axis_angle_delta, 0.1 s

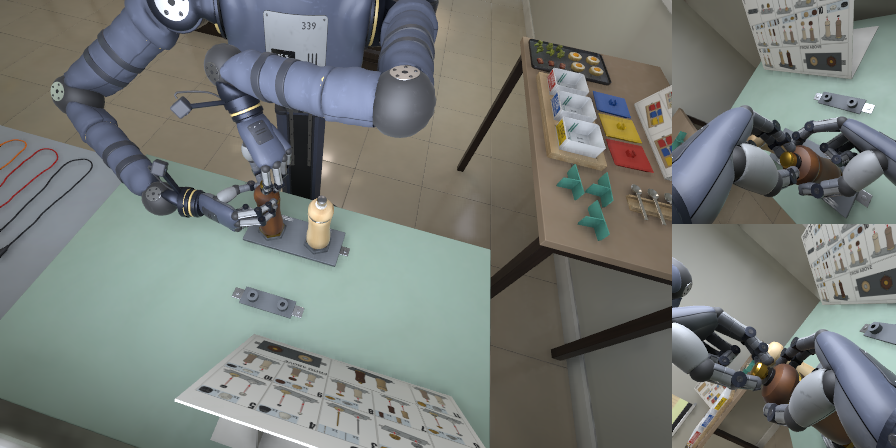R 348 -57 150, -50 86 0, 86 50 1, 47, tips 15 14 124, 24 75 125, 6 76 125, -10 43 56, -22 41 51. L 345 -54 189, 0 0 -100, -76 -65 0, 16, tips 15 -29 125, 24 -60 126, 6 -60 125, -10 -40 66, -21 -39 60. Base. Camera 788 42 711, -55 8 -83, 1 100 9

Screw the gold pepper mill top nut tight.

right position: 0.0 0.0 0.0; rotation: -0.37 0.93 0.02 0.1; gripper: 3.2; thumb: 0.2 3.3 -0.8; index: -0.2 -1.7 -0.4; middle: 0.0 -1.7 -0.5; ring: 0.0 0.0 0.0; little: 0.1 -0.1 0.1
left position: 0.0 0.0 0.0; rotation: 0.00 0.00 -1.00 12.0; gripper: 0.0; thumb: 0.1 -1.5 -0.4; index: -0.1 0.5 -0.2; middle: 0.0 0.4 -0.2; ring: 0.0 0.0 -0.3; little: 0.1 0.0 -0.3
base: 0.0 0.0 0.0
